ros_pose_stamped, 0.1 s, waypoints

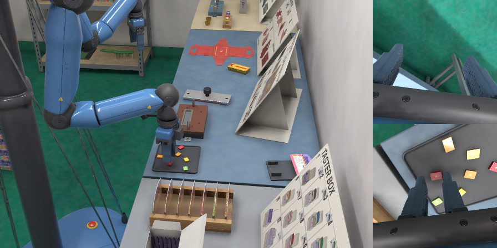R 308 -266 42, 0 0 -100, 68 73 0, 26. L 445 457 134, 0 0 -100, 0 100 0, 94. Base. Camera -133 -1442 965, 33 78 -54, 92 -40 -1
right_pose: {position: {x: 0.3077, y: -0.2660, z: 0.0423}, orientation: {x: -0.368, y: -0.930, z: 0.002, w: 0.001}}
right_gripper: {position: 0.0261}
left_pose: {position: {x: 0.4453, y: 0.4573, z: 0.1344}, orientation: {x: 0.000, y: -1.000, z: 0.000, w: 0.000}}
left_gripper: {position: 0.0940}
base: {forward: 0.0000, left: 0.0000, turn_left: 0.000}

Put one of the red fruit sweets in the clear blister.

right_pose: {position: {x: 0.3093, y: -0.2648, z: 0.0205}, orientation: {x: -0.368, y: -0.930, z: 0.002, w: 0.001}}
left_pose: {position: {x: 0.4454, y: 0.4574, z: 0.1352}, orientation: {x: 0.000, y: -1.000, z: 0.000, w: 0.000}}
base: {forward: 0.0000, left: 0.0001, turn_left: 0.000}
